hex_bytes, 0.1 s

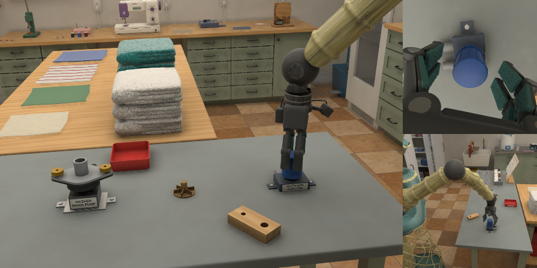R 217 482 973, -2 100 0, -28 -1 -96, 85. Base. Camera 563, -1 39 92, 100 3 0

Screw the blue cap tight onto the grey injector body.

8078137308008008003D6800800800
